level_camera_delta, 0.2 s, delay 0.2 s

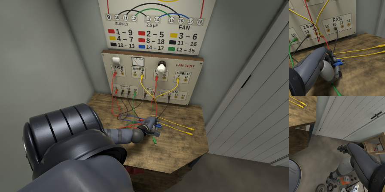R 361 568 -24, -7 99 -13, 68 14 72, 96, tips 15 -12 123, 21 106 124, 4 106 125, -13 107 122, -28 104 102. L 84 724 434, 50 85 18, -14 28 -95, 6, tips 18 -32 106, 18 -62 108, 7 -43 74, -10 -41 66, -22 -39 60. Base. Head 49 46. Camera 728, 0 72 70, 100 0 0

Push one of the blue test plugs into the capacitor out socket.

R500500500500500500500t500500500r500500500 L500505494498509501501t500500501i501500500m500500500r500500500l500500500 B500500500 E499500
